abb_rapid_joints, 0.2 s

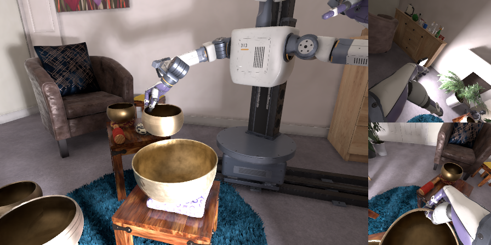R joints 68 38 -75 104 -144 113 -27, 596 -232 527, 45 8 -89, 0 -100 -8, 0, tips 13 39 123, 21 50 126, 4 57 125, -13 56 122, -28 51 109. L joints 5 83 37 141 50 -94 136, 454 406 856, 89 -22 -39, -22 -97 3, 96, tips 15 12 123, 21 -106 124, 4 -106 125, -13 -107 122, -28 -104 102. Torso joints 278. Base. Camera 1132 498 781, -68 -65 -33, -69 72 -1
T_ROB_R: MoveAbsJ [68.2,37.8,-74.8,103.8,-144.0,112.7,-26.8], vmax, fine, tool0;
T_ROB_R: g_MoveTo 0.0;
T_ROB_R: Set_thumb [12.9,39.3,123.4];
T_ROB_R: Set_index [20.9,50.3,125.6];
T_ROB_R: Set_middle [4.0,56.8,124.6];
T_ROB_R: Set_ring [-12.8,55.7,121.8];
T_ROB_R: Set_little [-28.2,50.6,109.4];
T_ROB_L: MoveAbsJ [4.8,82.6,36.6,140.6,50.0,-94.0,135.6], vmax, fine, tool0;
T_ROB_L: g_MoveTo 96.0;
T_ROB_L: Set_thumb [15.0,12.0,123.1];
T_ROB_L: Set_index [21.1,-105.6,124.2];
T_ROB_L: Set_middle [4.0,-106.2,125.3];
T_ROB_L: Set_ring [-12.6,-106.9,121.5];
T_ROB_L: Set_little [-28.1,-104.4,102.2];
Set_torso [278.2];
Set_base [0.0,0.0,0.0];

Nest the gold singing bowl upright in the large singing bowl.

T_ROB_R: MoveAbsJ [75.6,30.9,-82.0,96.1,-137.9,108.3,-23.7], vmax, fine, tool0;
T_ROB_R: Set_thumb [22.4,73.4,105.4];
T_ROB_R: Set_index [18.9,29.3,115.3];
T_ROB_R: Set_middle [4.3,48.3,120.9];
T_ROB_R: Set_ring [-11.7,47.9,118.7];
T_ROB_R: Set_little [-26.5,48.5,108.9];
T_ROB_L: MoveAbsJ [4.9,82.2,36.8,140.7,50.0,-94.1,135.3], vmax, fine, tool0;
Set_base [-0.1,0.1,0.0];
